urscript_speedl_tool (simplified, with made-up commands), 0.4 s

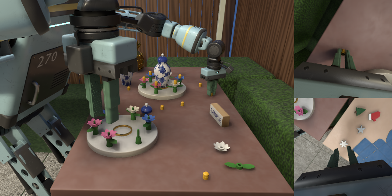R -72 179 353, 0 100 0, 79 0 -62, 27. L 304 442 1067, 0 100 0, -91 0 -41, 13. Base. Camera 461, 0 40 92, 100 1 0

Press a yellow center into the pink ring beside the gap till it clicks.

right: speedl(in_tool([0.000, 0.000, 0.000, 0.00, 0.00, 0.00]), a=5)
right: rq_move(192)
left: speedl(in_tool([0.006, 0.018, -0.050, 0.00, 0.00, 0.00]), a=5)
left: rq_move(240)
set_base([0.000, 0.000, 0.000])
